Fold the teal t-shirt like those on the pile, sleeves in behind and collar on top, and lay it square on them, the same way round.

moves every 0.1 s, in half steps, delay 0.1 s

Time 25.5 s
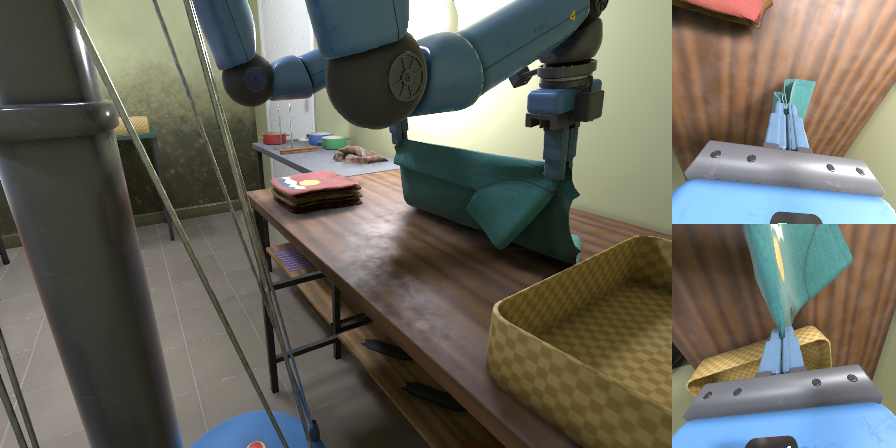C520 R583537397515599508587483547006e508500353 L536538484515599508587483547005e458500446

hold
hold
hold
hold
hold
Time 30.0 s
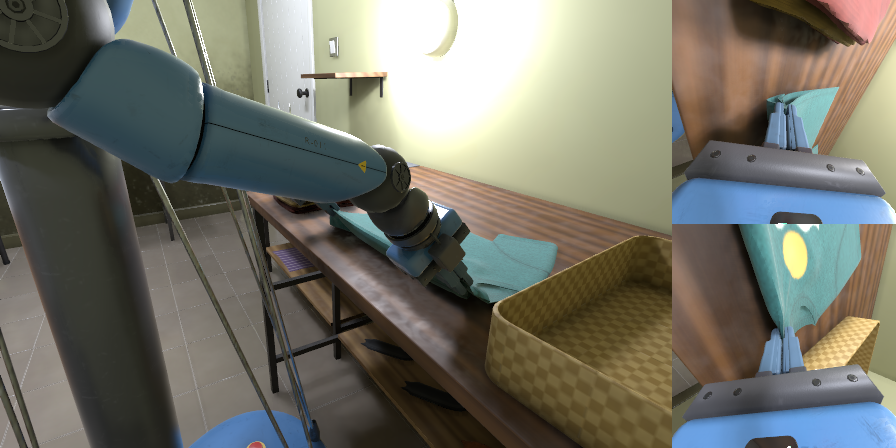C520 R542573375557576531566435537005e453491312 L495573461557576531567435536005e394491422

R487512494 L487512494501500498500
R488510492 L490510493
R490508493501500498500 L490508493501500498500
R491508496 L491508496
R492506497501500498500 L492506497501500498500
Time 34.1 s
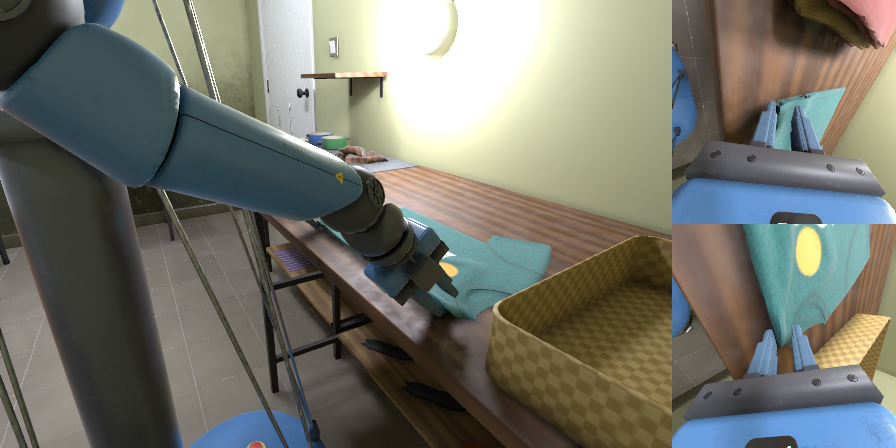C520 R535576371557576531567435537024e453489306 L488576458557576531567435536024e389489425

R489490495498500503500 L492490494498500503500
R493488496498502506503 L492488494497500505504
R497486498497502508500 L497484498496500507500
R500482500494500508506 L500482500494500508506
R503474502492500512500 L503474502494500513500
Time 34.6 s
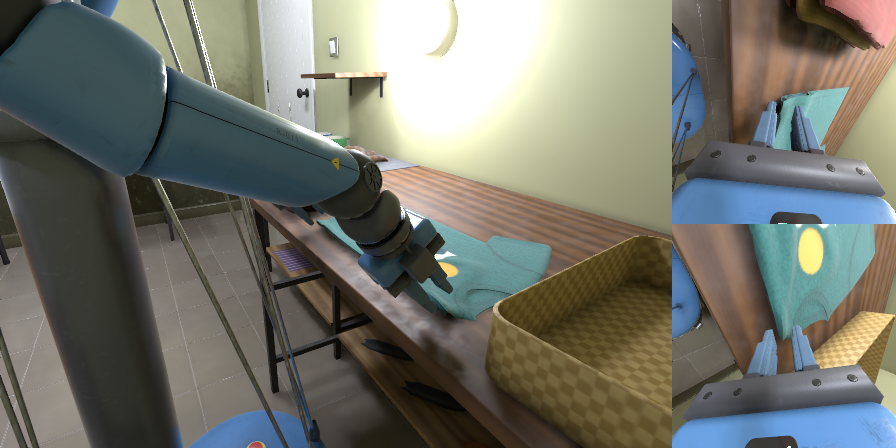C520 R532573370554579529570439537027e452487304 L486573456554579529570439538024e386487425

R508468506493500514503 L509468504492500516503
R513464506492500516500 L513464506492500516500
R514464507491500518503 L514466507492500516504
R515472510491500518500 L516474508489500517500
R518484512492500516505 L519482510489500517504
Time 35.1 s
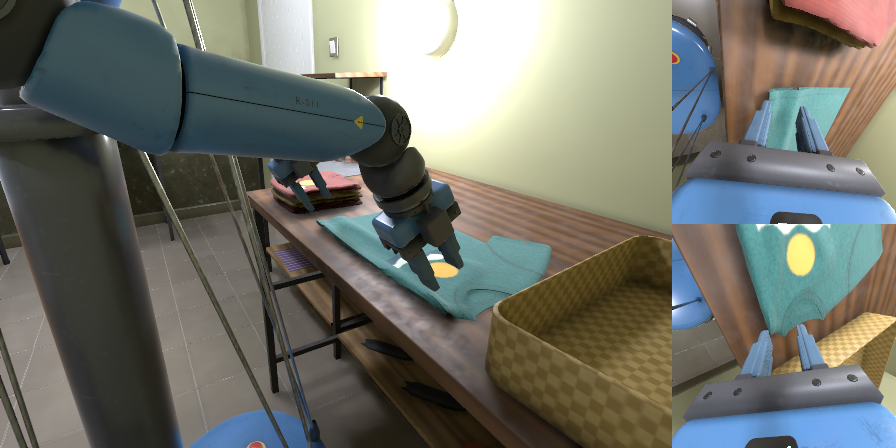C520 R535564371542588522578453542036e451489310 L488564457542588523577452542037e391489421

R527494513492500516500 L526492515492500516500
R537500517492500516504 L536500519492500516504
R544502524493500514500 L544504524492500516500
R549504528493500514504 L549504528493500514504
R555504529490500515500 L553504528493500514500
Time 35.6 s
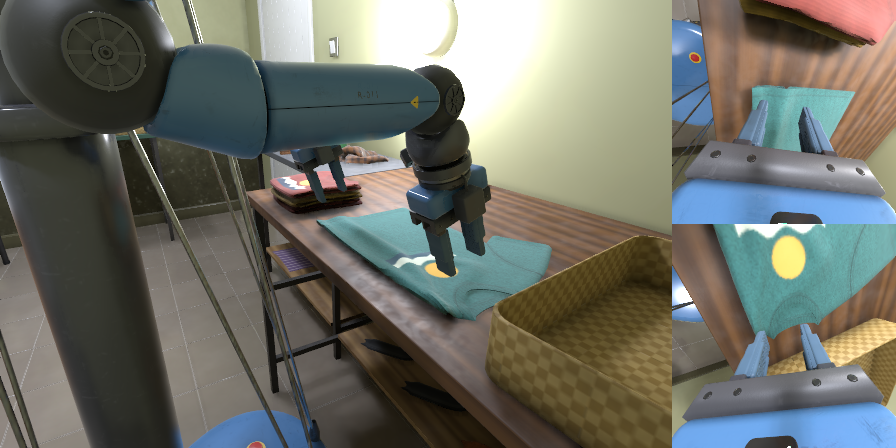C520 R543563376528595515584468545045e461497322 L497563462528595514584469545045e407497423

R557504530490500515504 L555504529492500516504
R553506528493500514500 L555506529493500514500
R550508526493500514503 L552506527493500514503
R545506523494500513500 L544506524494500513500
R537506520495500511500 L536508522493500510500
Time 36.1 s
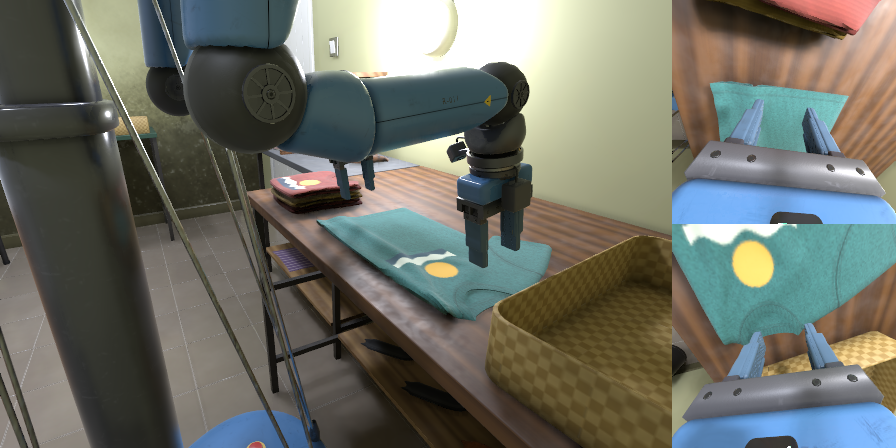C520 R558564384514599507587484547056e482503337 L512564470514599507587485547056e431503433

R531510518494500508500 L531510518494498508500
R528512516496500507500 L529512514496498507500
R524514514497500505500 L526514512497500505500
R523516513498500503500 L521516512499500504500
R521518512498500503500 L519518510499500504500
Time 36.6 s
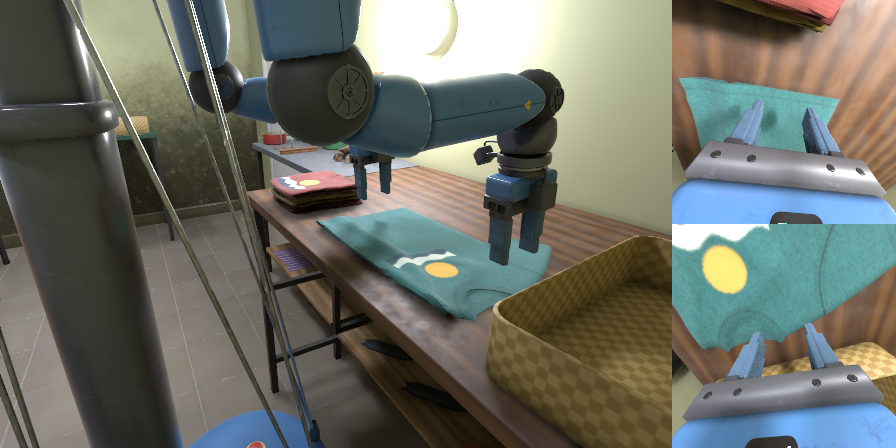C520 R568568389505600502588494547056e498503346 L521568475505600502588494548056e447503440

R518518509499500504500 L519518510498500503500
R514518507499500504500 L516516508498500503500
R514516507498500503500 L514516507498500503500
R513516506498500503500 L511516505498500503500
R508512506 L508514506498500503500
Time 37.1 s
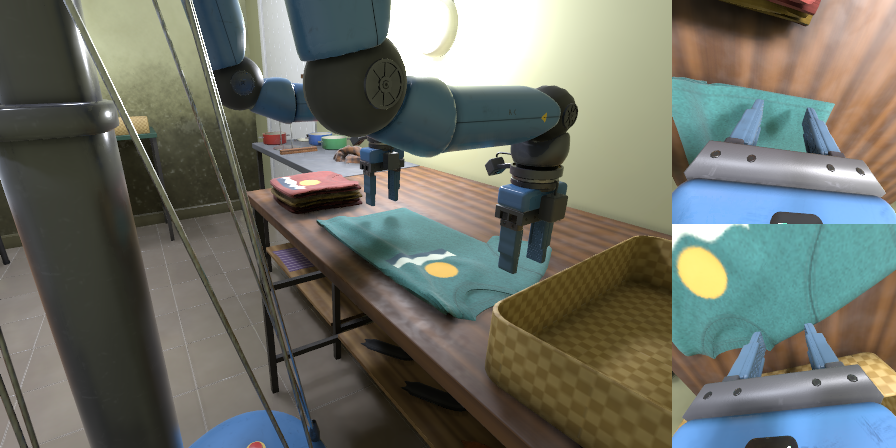C520 R572573392502600501588498547056e504502350 L526573477502600501588498548056e453502443

R505506503499500502500 L505508503
hold
R498500499
hold
hold
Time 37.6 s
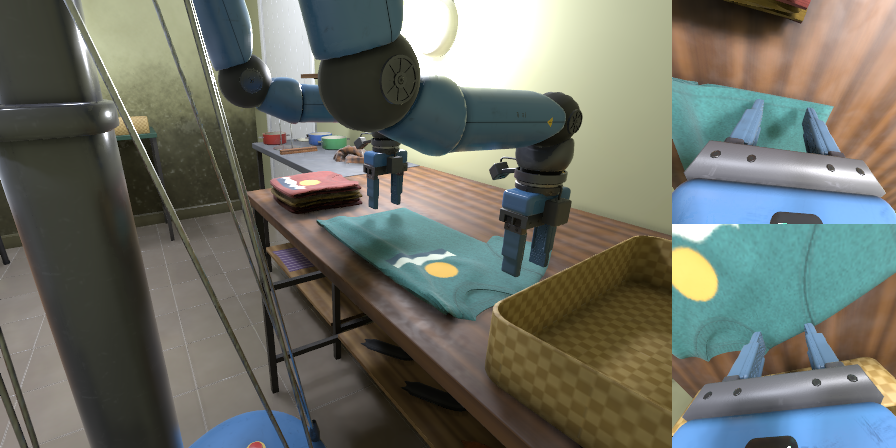C520 R573575392500600500588500547056e506501352 L527575478500600500588500548056e456501445

hold
R500506500 L500506500
R500512500 L501512498
R498516499 L499514497
R497516501 L499516497
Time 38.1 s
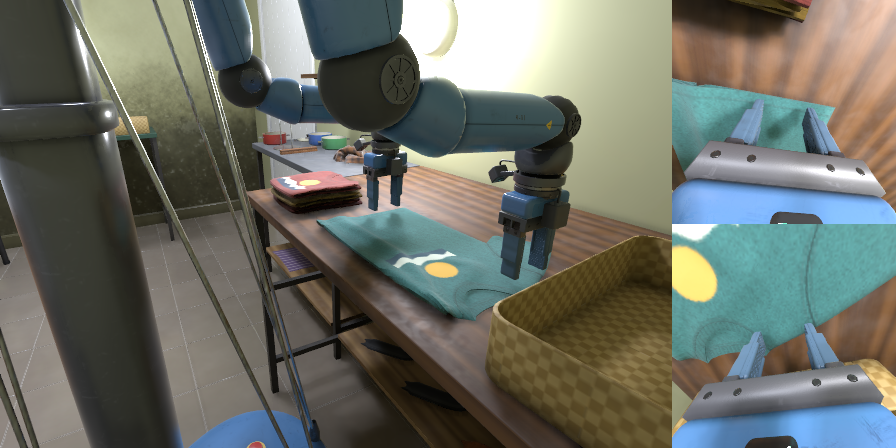C520 R573577392500600500588500547056e506501352 L527576478500600500588500548056e456501445

R497514501 L499516497500502500500
R500512500 L499512497
R500508500 L500508500
L500502500
hold
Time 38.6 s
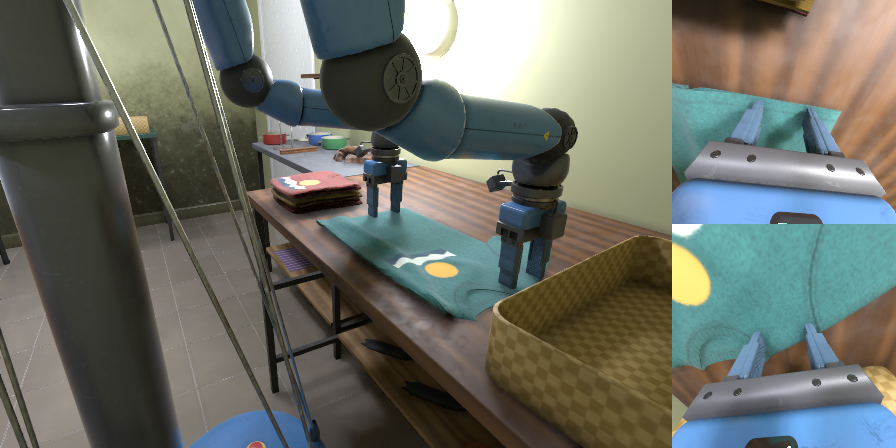C520 R573580392500600500588500547056e507501352 L527580478500600500588500547056e457501445

hold
hold
R500502500 L500502500
L500504500
R500504500 L500506500
L500508500
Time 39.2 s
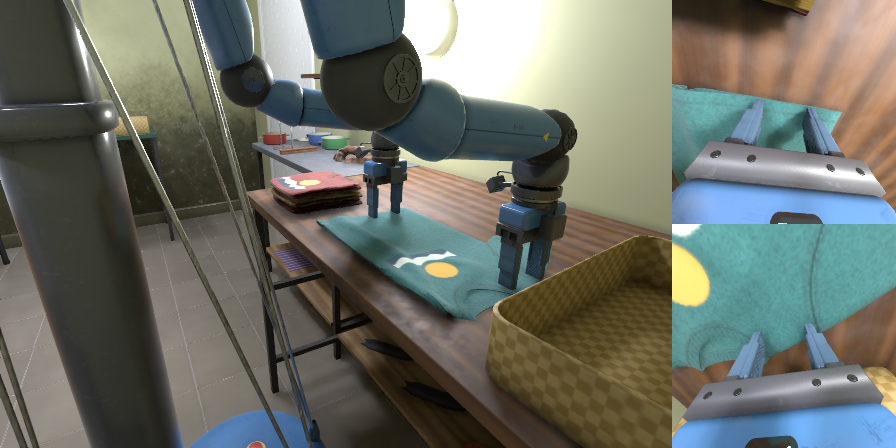C520 R573580392500600500588500547056e507501352 L527580477500600500588500547056e457501445

R500502500 L500508500
R500504500
R500506500 L500506500500500500500
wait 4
R500506500500500500490 L500506500500500500490
R500506500500500500490 L500508500500500500490
R500504500500500500490 L500508500500500500490
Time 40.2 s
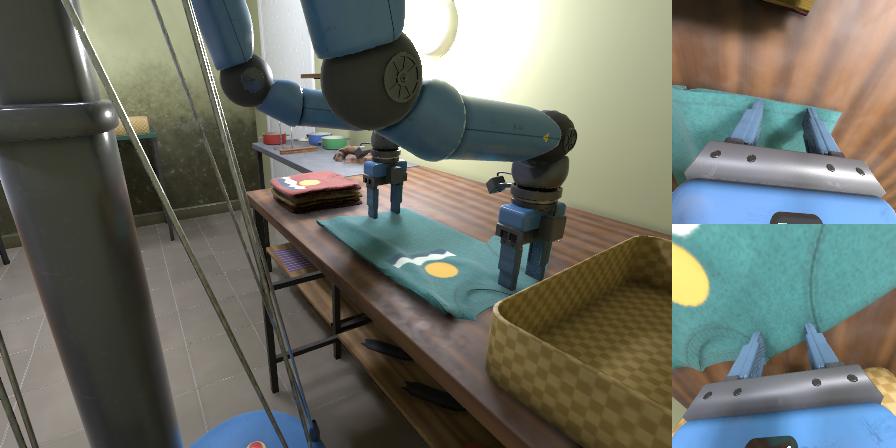C520 R573581392500600500588500547056e507501352 L527581477500600500588500547056e457501445

L500506500
hold
R502506501
hold
L500508500
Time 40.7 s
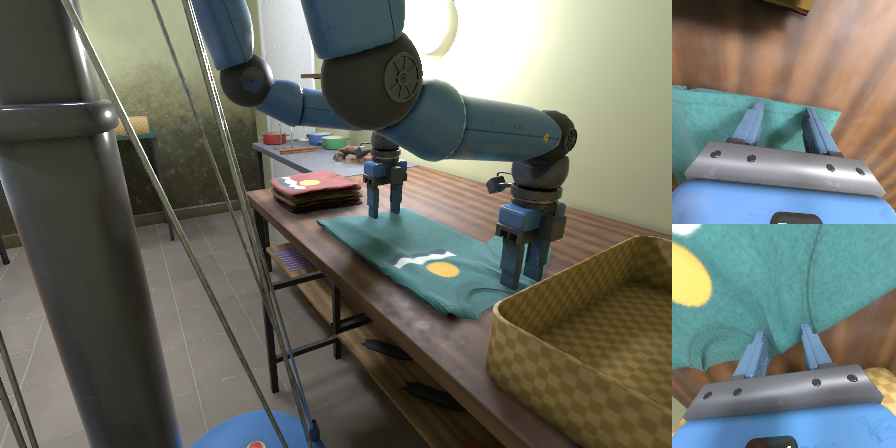C520 R573581392500600500588500547047e507501352 L527581477500600500588500547047e457501445

R500506500501500498503 L500508500500500500503
hold
R500506500500500500490 L498506499500500500490
R500506500500500500490 L498506499500500500490
R500504500500500500490 L500508500500500500490
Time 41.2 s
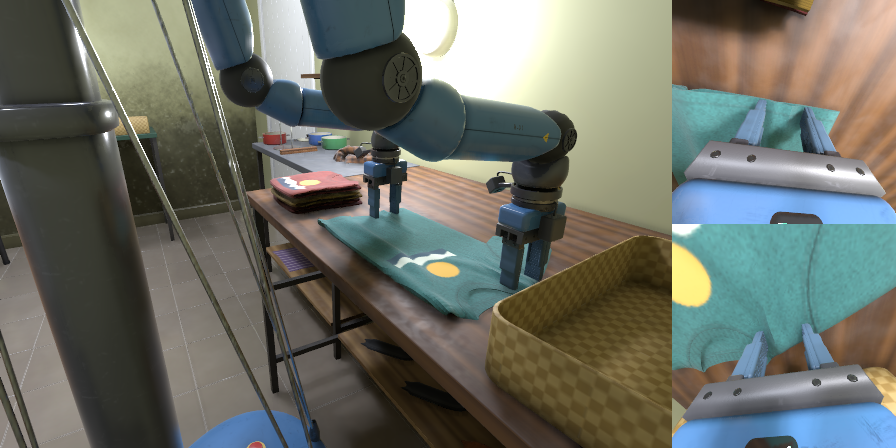C520 R573581392500600500588500548050e507501352 L527581477500600501588500547049e457501445

hold
R500506500
L499506502
R500506500500500500493 L499506502498500499493
hold
hold
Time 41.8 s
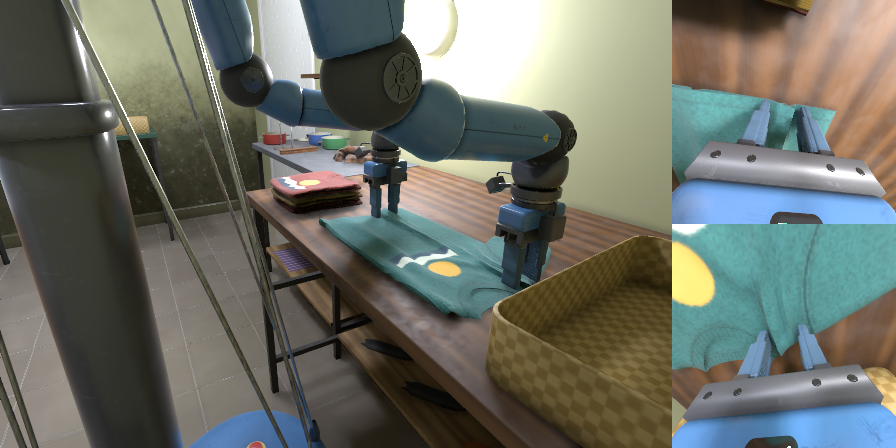C520 R573581392500600500588500548040e507501352 L527581477501600500588499547040e457501445

R500506500500500500504 L500508500500500500504
hold
hold
R502506501500500500493 L500506500500500500493
hold
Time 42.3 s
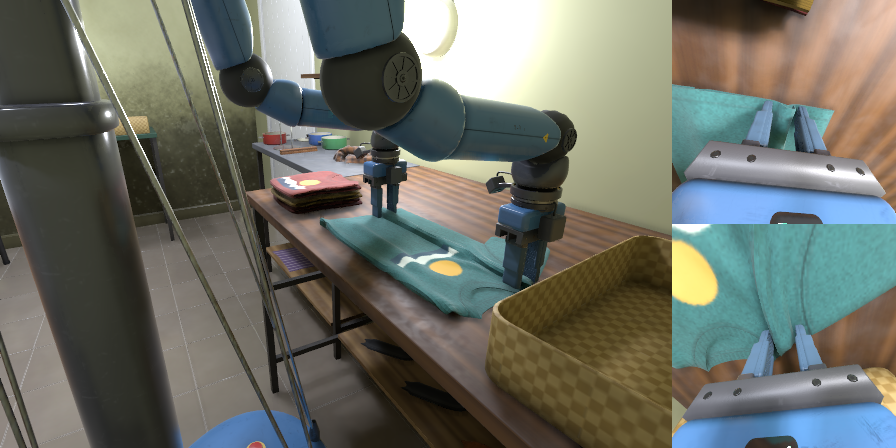C520 R573581392500600500588500548034e507501352 L527580477501600500588499547034e457501445

R500504500500500500492 L498508499499500502492
R500506500
L500506500500500500500
hold
hold
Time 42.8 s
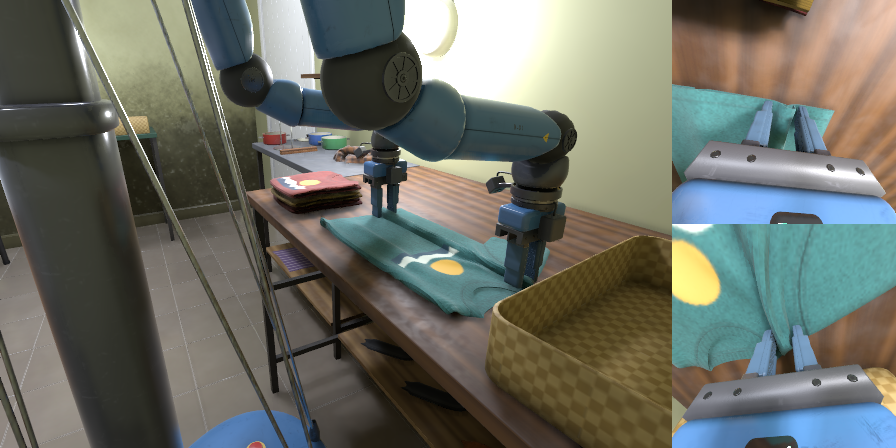C520 R573581392500600500588500548026e507501352 L527580477500600500588500547034e457501445

hold
L500508500
R502506501500500500503
R502506501500500500493 L498506499500500500493
hold
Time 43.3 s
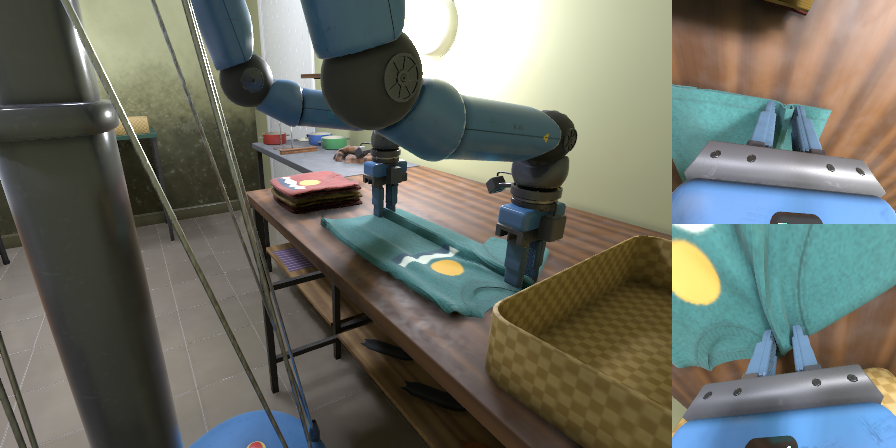C520 R573581392500600500588500548026e507501352 L527580477500600500588499547020e457501445

R500506500501500498493 L500508500
hold
R500506500500500500500
hold
R500506500500500500492 L499506502499500502492
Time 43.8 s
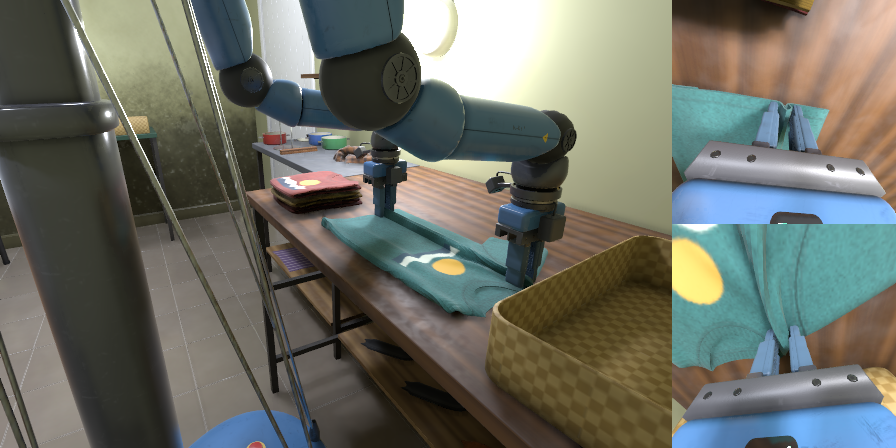C520 R573581392500600500588500548019e507501352 L527581477500600500588499547019e457501445

hold
hold
L500508500
hold
L500506500
R502508501500500500495 L500506500500500500496
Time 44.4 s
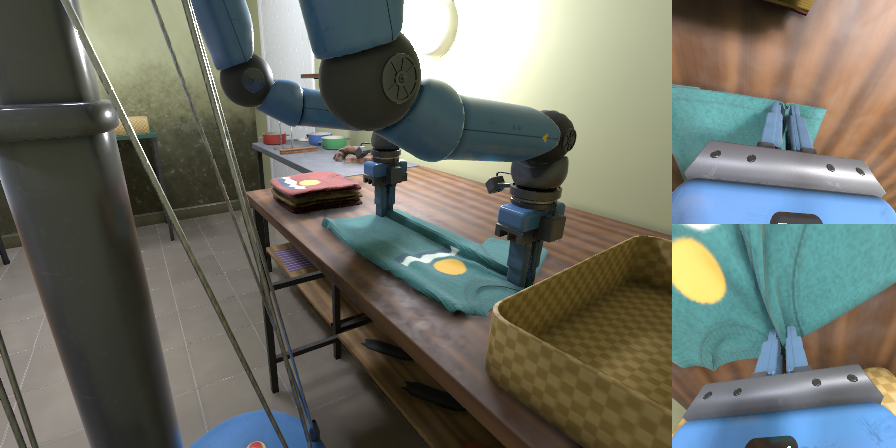C520 R573581392500600500588500548012e507501352 L527581477500600500588500547012e457501445

hold
R500506500
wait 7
L500508500
hold
L500506500
hold
hold
hold
hold
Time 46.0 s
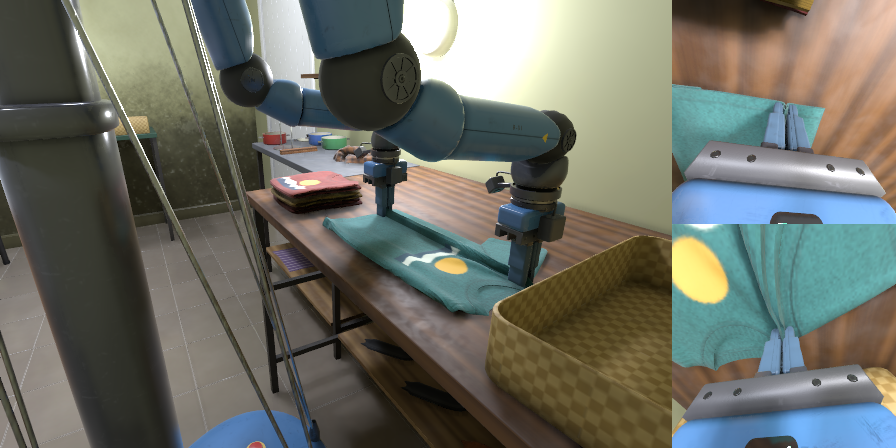C520 R573581392500600500588500548006e507501352 L527581477500600500588500547007e457501445

hold
hold
hold
hold
hold
L500508500
hold
L500506500
hold
hold
hold
hold
hold
hold
L500508500
hold
L500506500
hold
hold
hold
hold
hold
hold
hold
hold
hold
hold
hold
L500508500
hold
L500506500
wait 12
R501498498 L497500501
R499490497 L497492501
R497482498 L497484498500498500495
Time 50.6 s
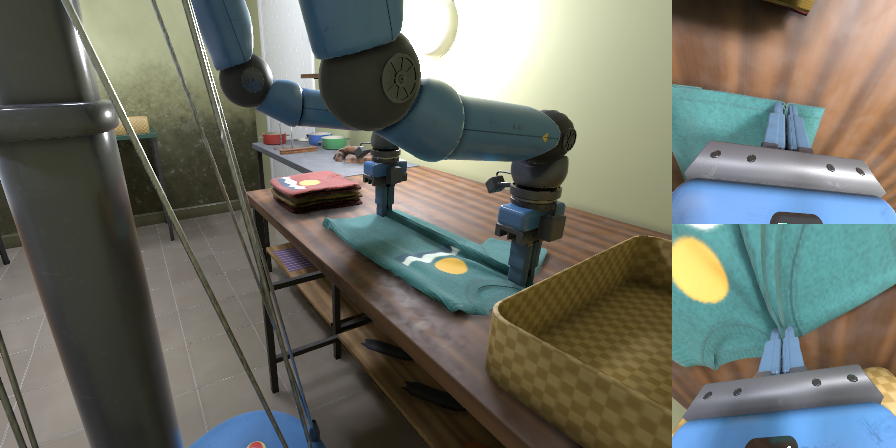C520 R573580392500600500588500548006e506501352 L527580477500600500588500547007e456501445

R495478497 L495478497
R493476496 L492476497
R492474494499500502500 L491474496
R493472496 L491472496
R492472494 L491472496497500501500
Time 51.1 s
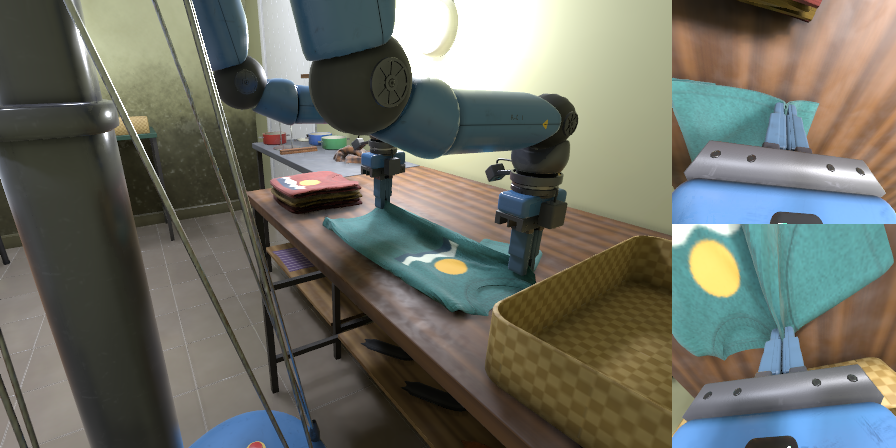C520 R571573391500600500588500548006e504502350 L525574477500600500588500548005e453502443

R489472495 L489472495
R487472494 L490472493
R486470493 L487470491
R482468491 L482468491
R481468490 L479468488
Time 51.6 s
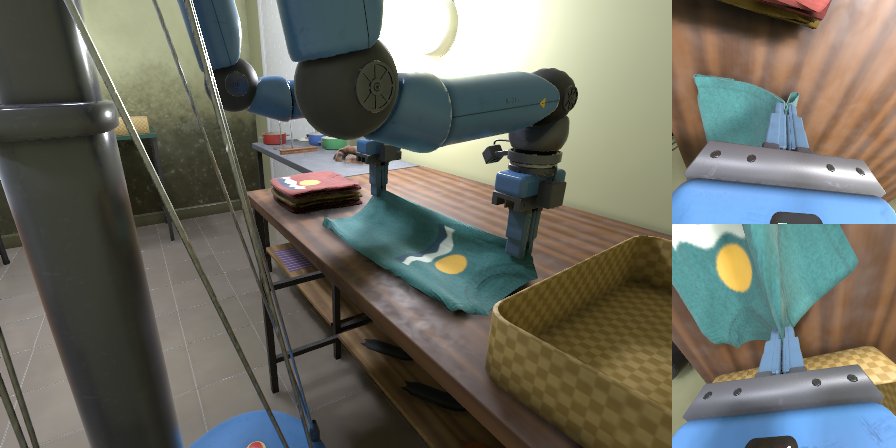C520 R568566390500600500588500548006e500502348 L522566475500600499588500548005e450502441

R479468488 L479470488
R477470487 L476470489
R476470486 L474470488
R474472485 L474472485
R473472487 L474472485
